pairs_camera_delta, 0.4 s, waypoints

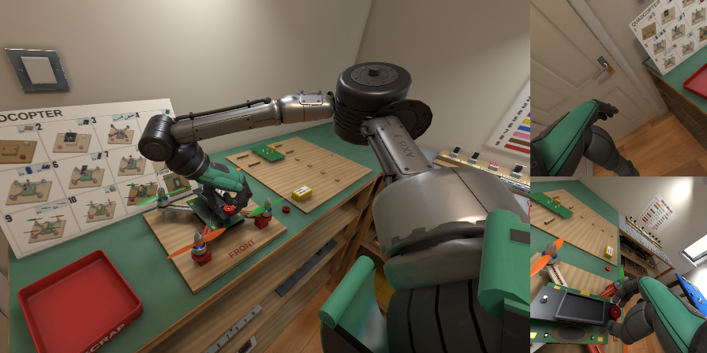R -87 70 511, -2 84 55, 91 -21 35, 30, tips 15 24 124, 24 69 125, 7 69 126, -10 40 66, -21 39 59. L -483 163 57, -11 84 53, 70 44 -56, 96, tips 15 12 123, 21 -106 124, 4 -106 125, -13 -107 122, -28 -104 102. Base. Head -46 26. Camera 1303, 10 -85 -52

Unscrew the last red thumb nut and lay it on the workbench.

R: position x=+0 y=+0 z=+0 rotation rx=+0.0 ry=+0.0 rz=-0.1 grip=-12 thumb thumb_x=+0 thumb_y=+3 thumb_z=+0 index index_x=+0 index_y=-9 index_z=+0 middle middle_x=+0 middle_y=-7 middle_z=+0 ring ring_x=+0 ring_y=-1 ring_z=-1 little little_x=+0 little_y=+0 little_z=+0 | L: position x=+0 y=+0 z=+0 | base forward=+0 left=+0 turn_left=+0.0 | head pan=+0.1 tilt=+0.0
